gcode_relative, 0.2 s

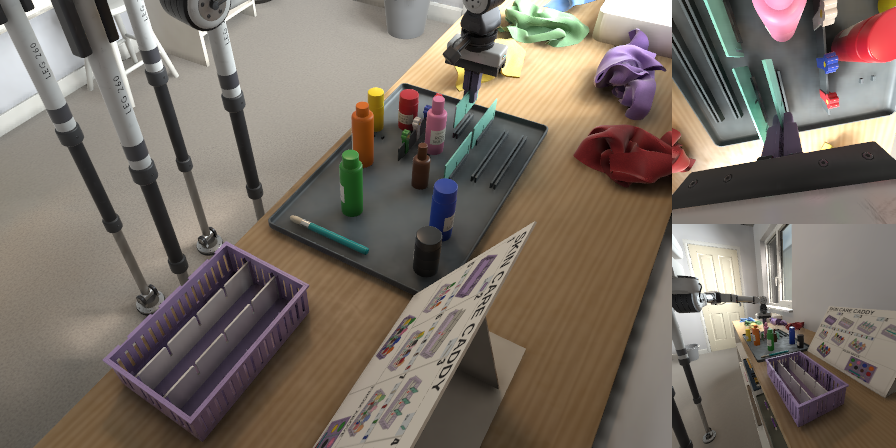R 705 277 860, 1 0 -100, -100 1 -1, 2. Base. Camera 1037 -719 1554, -40 56 -73, 84 54 -5

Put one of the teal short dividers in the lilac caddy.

G91 G1 X-0.3 Y-6.0 Z50.6 A0.0 B0.2 C0.3 S0.0
